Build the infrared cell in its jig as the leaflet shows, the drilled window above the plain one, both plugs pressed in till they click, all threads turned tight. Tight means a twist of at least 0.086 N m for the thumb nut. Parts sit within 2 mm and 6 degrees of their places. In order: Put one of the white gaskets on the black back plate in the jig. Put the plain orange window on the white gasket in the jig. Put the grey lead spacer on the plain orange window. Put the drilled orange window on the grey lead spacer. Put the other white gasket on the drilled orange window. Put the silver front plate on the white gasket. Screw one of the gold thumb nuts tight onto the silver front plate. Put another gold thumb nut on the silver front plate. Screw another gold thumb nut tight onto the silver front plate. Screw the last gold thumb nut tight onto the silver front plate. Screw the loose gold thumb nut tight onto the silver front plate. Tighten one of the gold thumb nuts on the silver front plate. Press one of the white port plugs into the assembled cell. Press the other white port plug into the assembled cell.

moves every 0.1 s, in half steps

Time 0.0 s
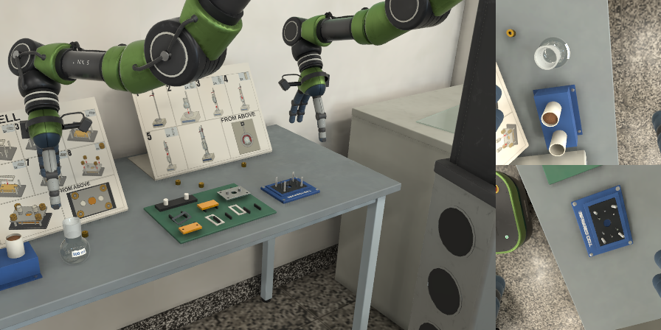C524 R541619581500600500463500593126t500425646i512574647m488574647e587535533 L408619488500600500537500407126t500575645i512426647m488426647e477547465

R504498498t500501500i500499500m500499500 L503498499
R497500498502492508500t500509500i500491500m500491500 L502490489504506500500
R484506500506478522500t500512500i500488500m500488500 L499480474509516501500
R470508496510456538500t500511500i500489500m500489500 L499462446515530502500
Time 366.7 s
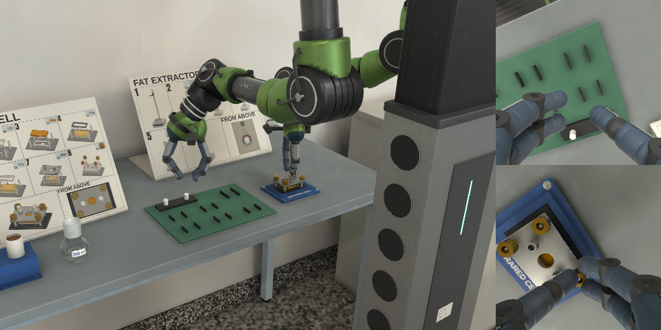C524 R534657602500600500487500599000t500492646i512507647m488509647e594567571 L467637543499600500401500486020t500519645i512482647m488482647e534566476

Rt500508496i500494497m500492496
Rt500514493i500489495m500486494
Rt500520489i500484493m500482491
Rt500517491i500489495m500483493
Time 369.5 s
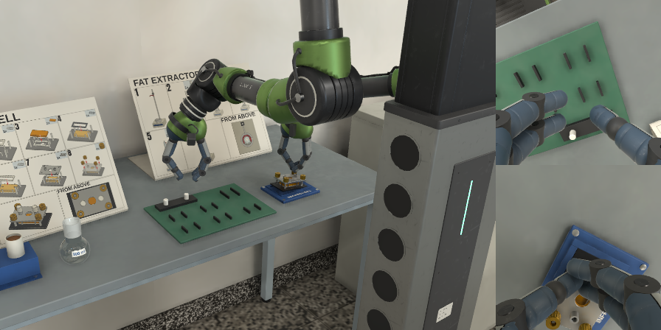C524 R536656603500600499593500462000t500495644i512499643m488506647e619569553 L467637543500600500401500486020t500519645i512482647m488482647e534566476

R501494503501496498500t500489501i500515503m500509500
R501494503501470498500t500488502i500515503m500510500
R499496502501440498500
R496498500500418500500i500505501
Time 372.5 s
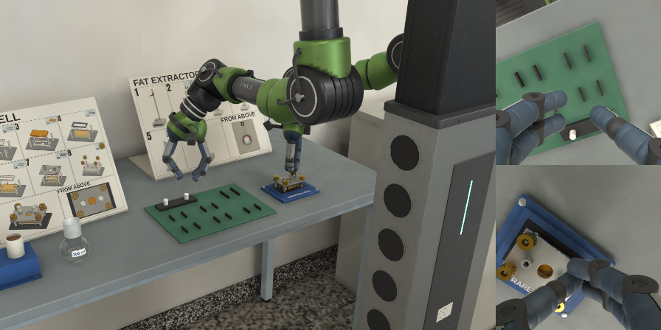C524 R534657602500600500521500598000t500495645i512499644m488510647e599568569 L467637543499600500401500486020t500519645i512482647m488482647e534566476

R502500501500530500500
R502500504502568501500
R504498505502600501500
R506498506502614501500
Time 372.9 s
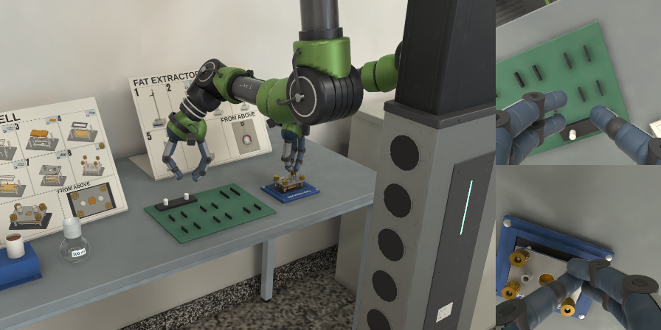C524 R534657603501600500550499587000t500495645i512499644m488509647e603569565 L467637543500600500401500486020t500519645i512482647m488482647e534566476

R507500504499618502500
R507498504499618502500
R507498504501620503500
R508498507502618501500
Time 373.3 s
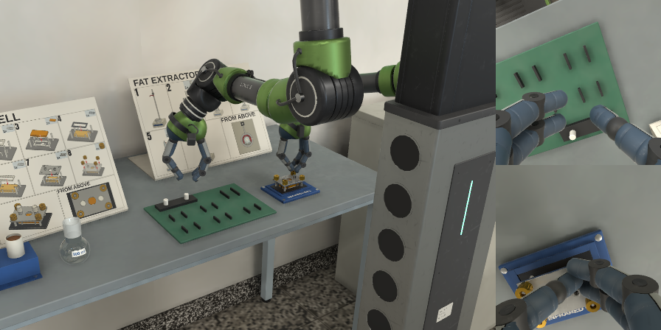C524 R535657603501600499597499526000t500495645i512499644m488507647e612569557 L467637543500600500401500486020t500519645i512482647m488482647e534566476

R508498507503612499500
R509498505503604499500
R507498504503588502500
R505498503503556502500
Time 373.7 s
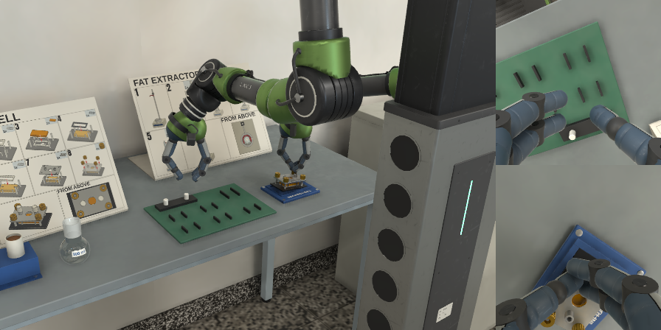C524 R536656603501600499596499473000t500496644i512499644m488507647e618569553 L467637543500600500401500486020t500519645i512482647m488482647e534566476

R503500502503526502500
Rt500522487
hold
hold
R503498502
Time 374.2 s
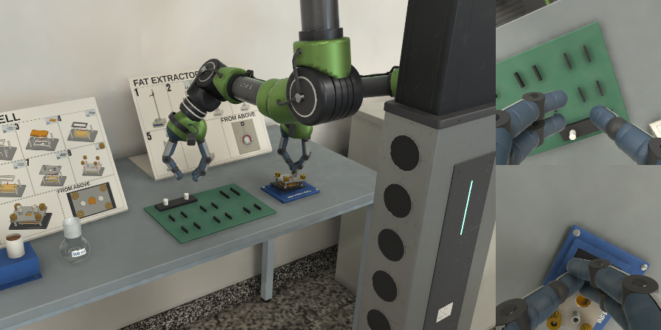C524 R536656603500600499593500462000t500496644i512499644m488507647e619569553 L467637543500600500401500486020t500519645i512482647m488482647e534566476

R505494503t500516491i500492495m500487493
R503490502t500502497i500504499m500498497
R503488502500498500500t500489501i500514502m500507500
R502490501502490501500t500487501i500515502m500510500
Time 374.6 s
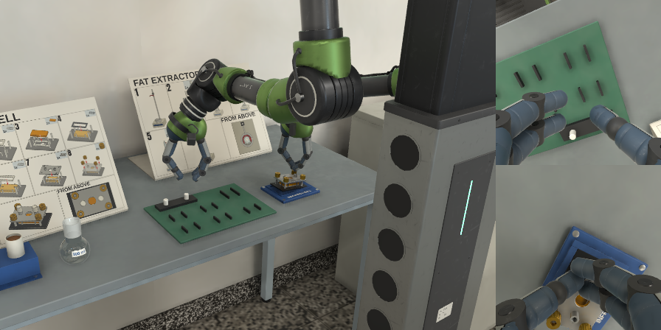C524 R536655604500600500593500462000t500495643i512504644m488507645e619569553 L467637543500600500401500486020t500519645i512482647m488482647e534566476

R502494497500478500500t500488502
R500498493500458500500m500505501
R498498492500436500500
R497500489500412500500
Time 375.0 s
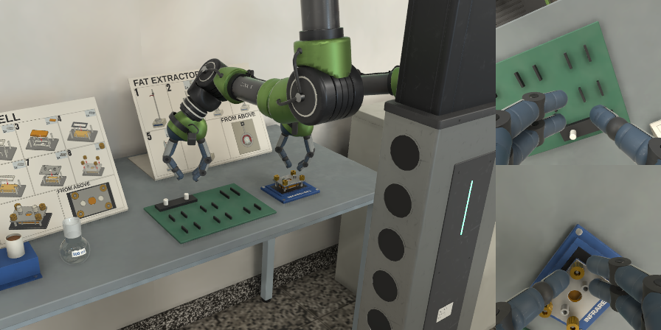C524 R536655603500600500599500483015t500483645i512516647m488516647e619569553 L468637543499600500401499486020t500519645i512482647m488482647e534566476

R497500486500394500500
R495500485499378502500
R493498484499368502500
R493498484499362502500
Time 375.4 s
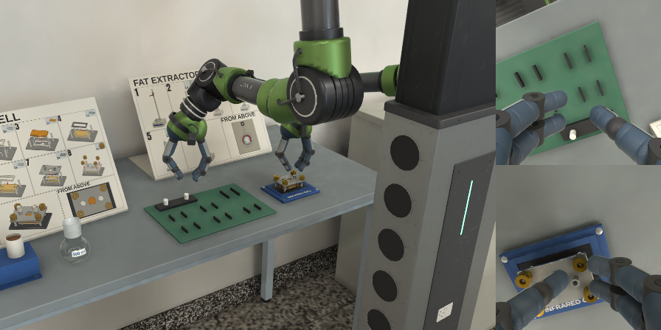C524 R535655601500600501587499548016t500483645i512516647m488516647e613569557 L468637543499600500401499486020t500519645i512482647m488482647e534566476

R494498483499360502500
R494498483498362499500
R495498481498362499500
R497498482499362497500
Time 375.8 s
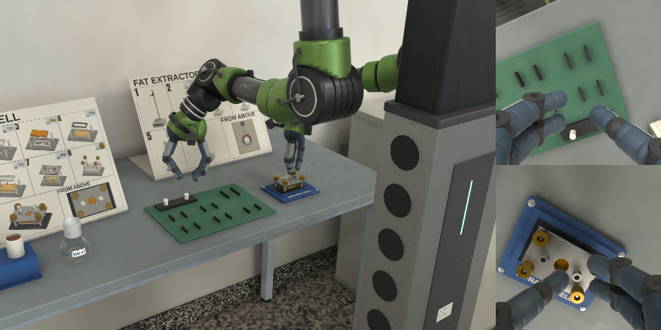C524 R534655598499600501524499597016t500483645i512516647m488516647e602569565 L467637543499600500401499486020t500519645i512482647m488482647e534566476

R497498482499360497500
R497498482499360497500
R497498482499362497500
R497498482501362498500
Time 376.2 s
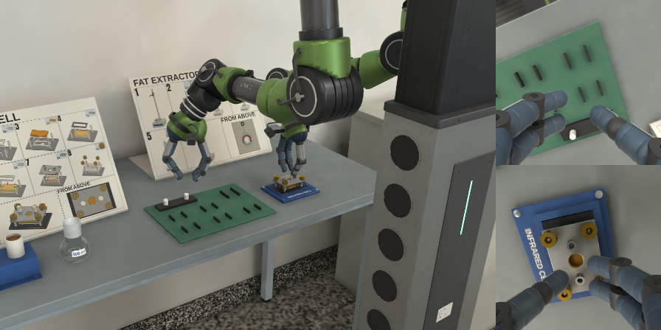C524 R533655595499600500445499583016t500483645i512516647m488516647e593567569 L467637543499600500401499486020t500519645i512482647m488482647e534566476

R497498482501362498500
R497498482501362498500
R497498482501362498500
R497500482501362498500
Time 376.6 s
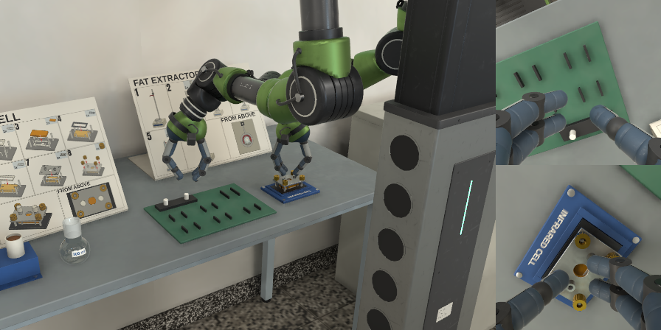C524 R532655593499600500403499526016t500483645i512516647m488516647e590566566 L467637543499600500401500486020t500519645i512482647m488482647e534566476

R497500482501362498500
R497498482500362500500
R497498482500362500500
R499498483500368500500
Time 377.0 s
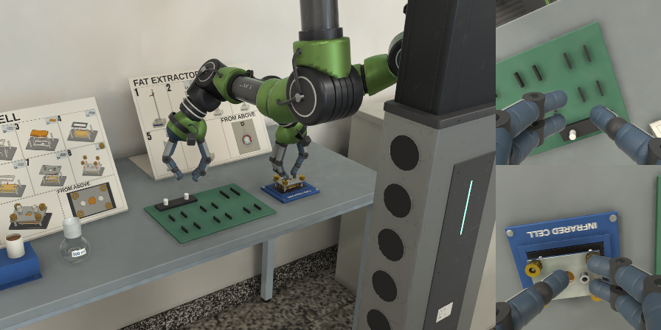C524 R531655589500600499421499439016t500483645i512516647m488516647e596568561 L467637543500600500401500486020t500519645i512482647m488482647e534566476

R499500483502374501500
R499500486502390501500
R500498488502408501500
R501498491502434501500
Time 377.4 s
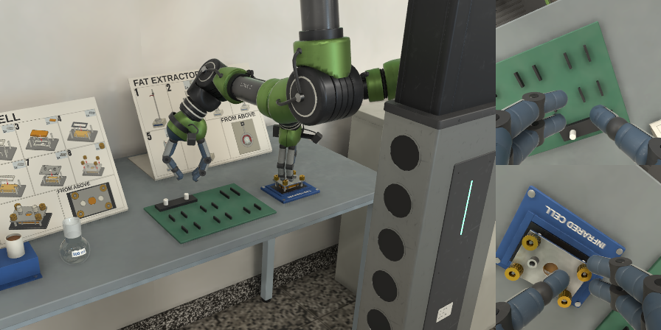C524 R530655587500600500478500403016t500483645i512516647m488516647e606569559 L467637543500600500401500486020t500519645i512482647m488482647e534566476

R500500493500454500500
R500508496499474502500
R501514498
R503514499
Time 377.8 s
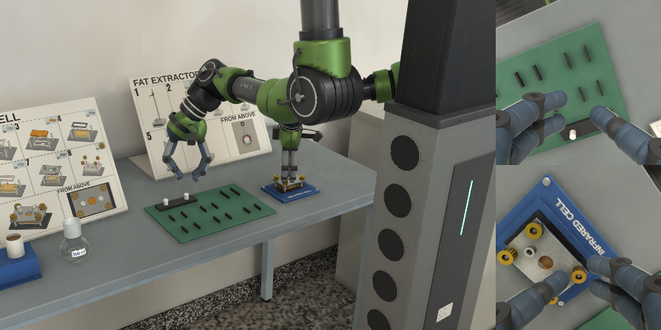C524 R530655586500600500498500400016t500483645i512516647m488516647e610569558 L467637543499600500401500486020t500519645i512482647m488482647e534566476

Rt500504500i500496500m500495500
Ri500495500
Rt500504500i500495500m500494500
Rt500505500i500495500m500494500
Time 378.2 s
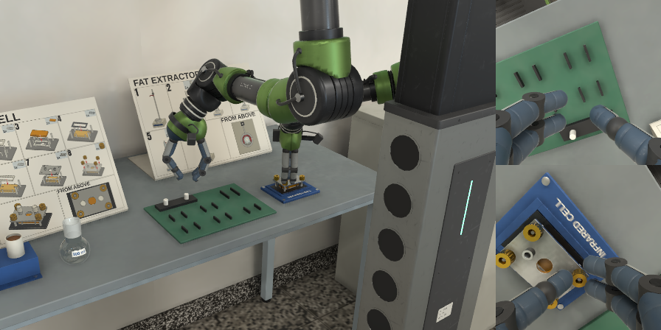C524 R530657586500600499499499400009t500486645i512513647m488512647e610569558 L467637543499600500401500486020t500519645i512482647m488482647e534566476

Ri500495500m500494500
Rt500505500i500495500m500499499
Rt500505500i500495500m500500499
Rt500502499i500498499m500496498
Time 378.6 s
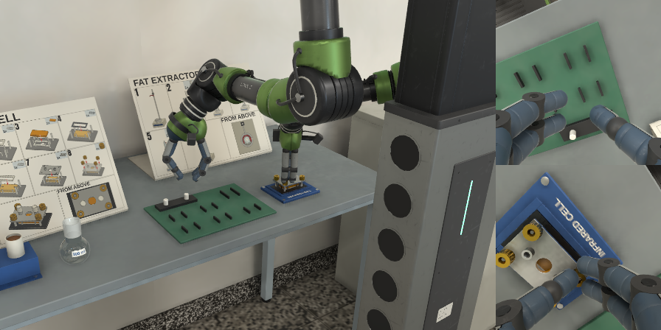C524 R530657586500600499499499400000t500492645i512507647m488509647e610569558 L467637543499600500401500486020t500519645i512482647m488482647e534566476

Rt500508496i500493497m500489497
Rt500512493i500490495m500486495
R501500498t500512494m500486495
Rt500511494i500494497m500487495
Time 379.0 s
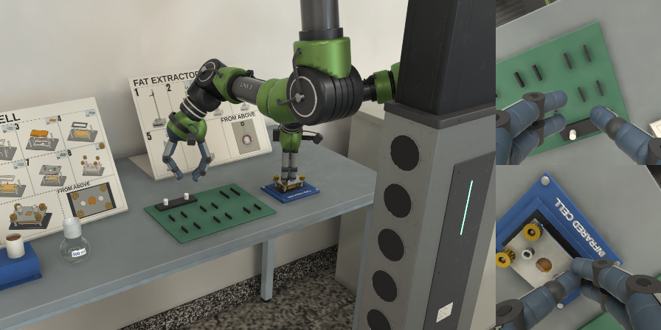C524 R530657586500600499499499400000t500493645i512501644m488508647e610569558 L467637543499600500401500486020t500519645i512482647m488482647e534566476

Rt500509496i500497499m500489496
R501500498501522498500t500513493i500494497m500487494
R500500496501558498500t500515492i500493496m500485493
R501500494501592498500t500517490i500491495m500483492
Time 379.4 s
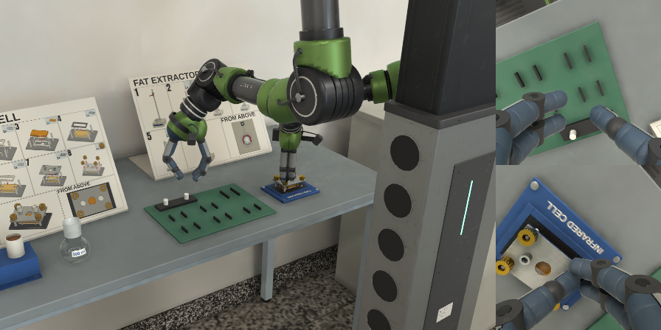C524 R530657586500600499480499402000t500493645i512500644m488508647e607569558 L468637543499600500401499486020t500519645i512482647m488482647e534566476

R500500493500610500500t500515492i500493496m500485493
R500500493500616500500t500517491i500492496m500482492
R496500495501618498500t500519490i500490495m500480491
R495498497501618498500t500521488i500489494m500479490
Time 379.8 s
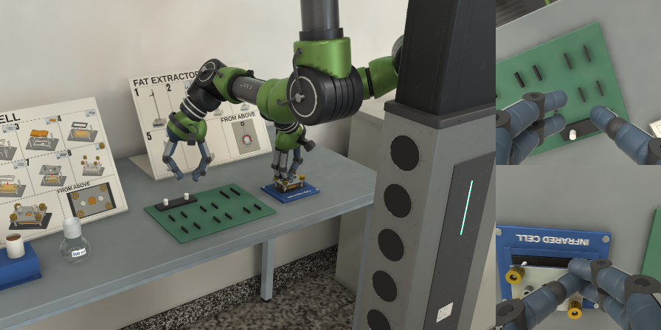C524 R529657584499600500423499437000t500498643i512501644m488505646e597568560 L467637543499600500401499486020t500519645i512482647m488482647e534566476

R496500500499618497500t500518489
R499498502499618497500i500487493
R499498502499618497500t500514491
R501498503499618497500
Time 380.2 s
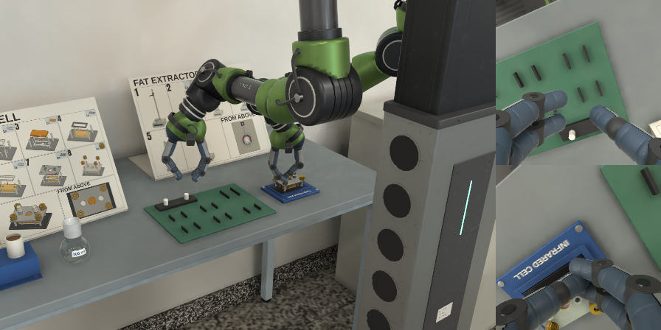C524 R528657584499600500400499492000t500500641i512501644m488504646e588566564 L467637543500600500401500486020t500519645i512482647m488482647e534566476

R501498503499618497500
R503498502498598499500
R506498501498562499500t500512493i500489494m500484491
Rt500505497i500495498m500489495
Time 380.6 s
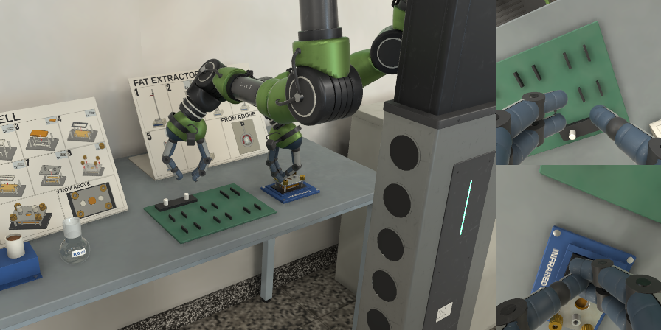C524 R527656585499600500413500550000t500500641i512501644m488504646e587566567 L467637543500600500401500486020t500519645i512482647m488482647e534566476

Rt500499500i500499500m500494497
Rt500494502i500504502m500500499
Rm500501500
hold
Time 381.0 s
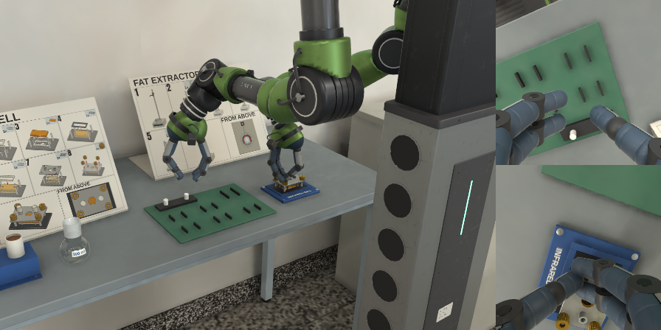C524 R528656584500600500414500551000t500495643i512503645m488504646e587566567 L468637543499600500401499486020t500519645i512482647m488482647e534566476

R500496500t500494501i500506501m500503500
R501494498t500490502i500510501m500509501
R501490498t500488502i500512501m500512501
R500490500
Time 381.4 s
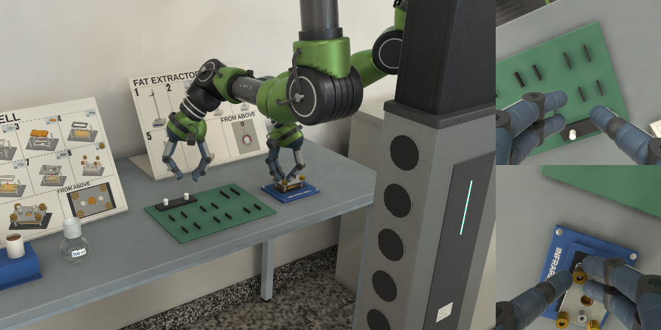C524 R528655584500600500414500551011t500485645i512514647m488512646e588566567 L467637543500600500401500486020t500519645i512482647m488482647e534566476

R492492514500496500500
R483496529500490500500i500502500
R474498540500488500500
R473500542500488500500
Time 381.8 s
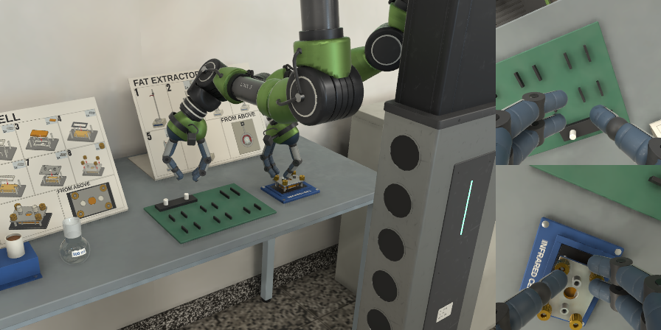C524 R525655589500600499412500547018t500482645i512517647m488516647e584564569 L467637543499600500401500486020t500519645i512482647m488482647e534566476

R481506528t500501500i500499500
R492512514502494501500
R501512503
Rt500503500i500495500m500495500
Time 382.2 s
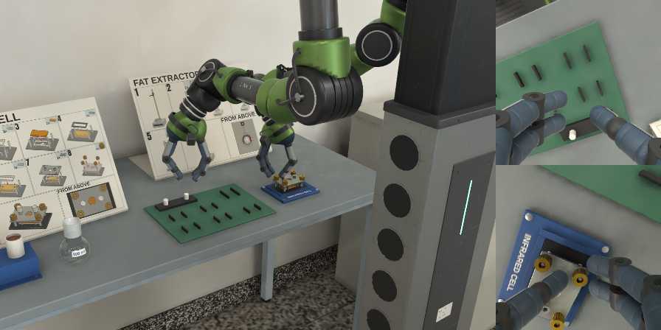C524 R523657592500600500410500544016t500483645i512516647m488516647e579562571 L467637543500600500401500486020t500519645i512482647m488482647e534566476

Rt500504500i500494500
Rt500504501m500494500
Rt500504501i500494500m500494500
Rt500505500i500494500m500494500
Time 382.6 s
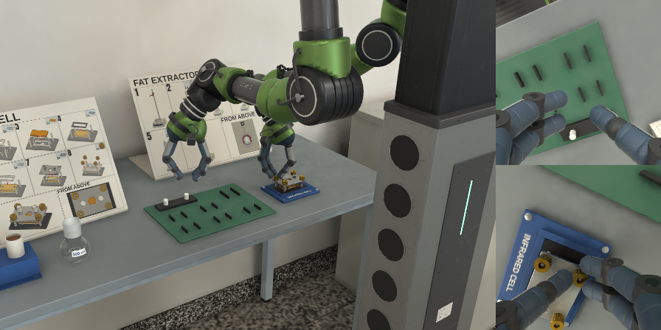C524 R523657592500600500410500544006t500487646i512510647m488510647e579562571 L467637543500600500401500486020t500519645i512482647m488482647e534566476

Rt500506500i500494500m500494500
Rt500506499
Rt500503499i500497499m500496498
Rt500510495i500491496m500489495
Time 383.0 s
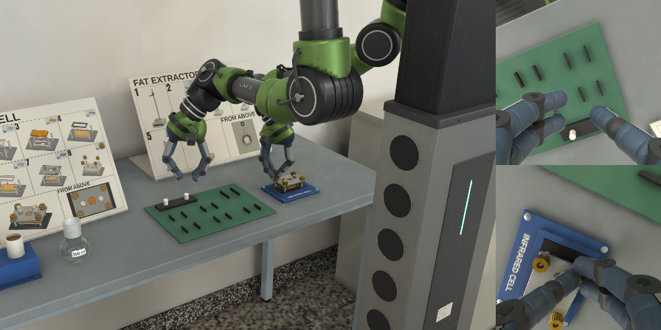C524 R522657592500600500410500544000t500493645i512504647m488508648e579562571 L467637543500600500401500486020t500519645i512482647m488482647e534566476

Rt500517491i500486493m500483492
Rt500522487i500482491m500478489
hold
Ri500487492
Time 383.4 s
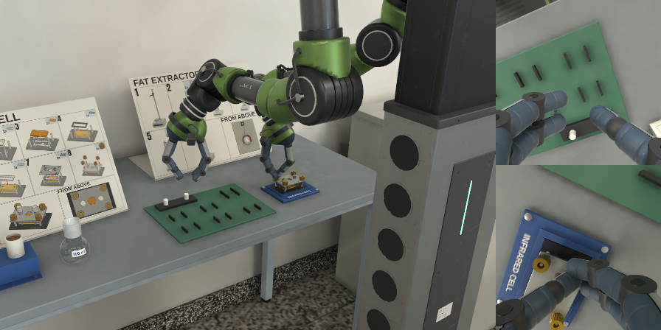C524 R522657592499600500410499544000t500494645i512499644m488508648e579563571 L467637543500600500401500486020t500519645i512482647m488482647e534566476

R500500500500522500500
R499500502500560500500
R496500502498594499500
R498500503498612499500
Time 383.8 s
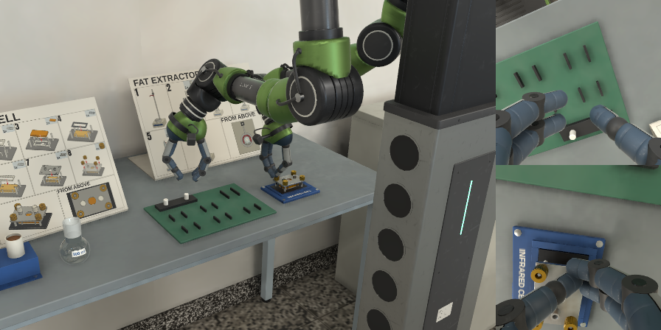C524 R521657593499600501431499572000t500499642i512499644m488505647e580563572 L467637543500600500401500486020t500519645i512482647m488482647e534566476

R499502506498620499500
R505502503498620499500t500514491
R508500502498622499500t500514491
R509500501497622501500
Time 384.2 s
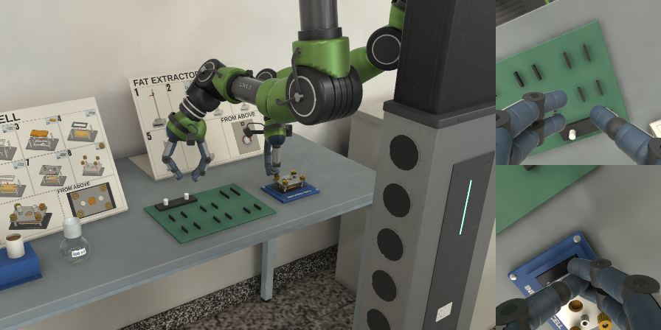C524 R521657594500600501494499600000t500500642i512500644m488505647e587565572 L467637543500600500401500486020t500519645i512482647m488482647e534566476

R509500501497622501500
R508500498497620501500
R509502496497620501500t500512493i500488494m500483491
R509502496497622501500t500506496i500493497m500488494
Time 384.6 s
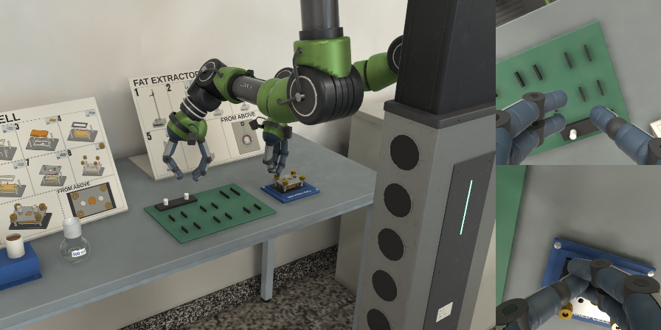C524 R522657596501600500560499580000t500500642i512500644m488505647e598568567 L468637543499600500401500486020t500519645i512482647m488482647e534566476

R510502494499622502500t500500499i500498500m500493497
R507500497499622502500t500494502i500503501m500498499
R505498496501618503500i500503501m500497499
R503498499501610503500t500496501i500503501
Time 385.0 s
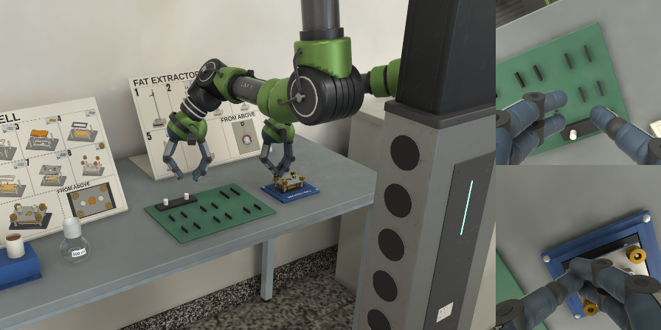C524 R523657595501600500596499530000t500496643i512501645m488506647e608569560 L468637543499600500401499486020t500519645i512482647m488482647e534566476

R503496499501598503500
R500496500501566503500t500507497i500495498m500490496
Rt500515492i500489494m500484492
R496498500t500518489i500486492m500481490
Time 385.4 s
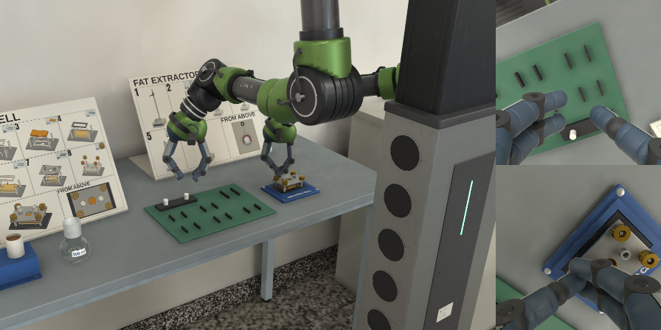C524 R524657595501600499599499486000t500498642i512501645m488505647e613569557 L468637543499600500401499486020t500519645i512482647m488482647e534566476

Rt500516490
hold
Rt500513492
R493494500t500511495i500489495m500486492
R493492500t500498500i500501499m500497496
R493488500t500486504i500513502m500509500
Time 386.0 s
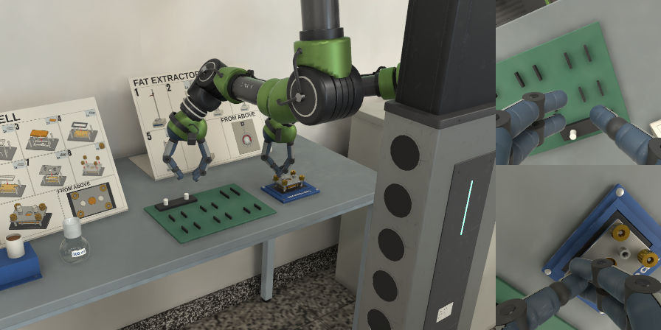C524 R524657595501600499599499485000t500499641i512501645m488505646e613569557 L468637543499600500401499486020t500519645i512482647m488482647e534567476

R494486499t500482504i500516502m500512500
R498490499502494501500
R504494498502482501500
R507498500500464500500
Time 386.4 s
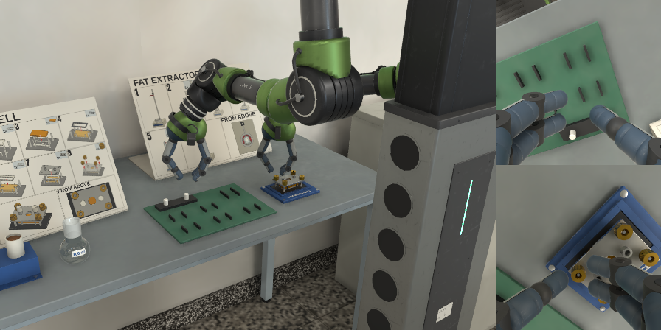C524 R523655595500600500600500491017t500482645i512516647m488516646e613569557 L467637543500600500401500486020t500519645i512482647m488482647e534566476

R509498501499444502500
R511500502500418500500t500501500
R512498500499396502500t500501500
R512498500499378502500i500499500
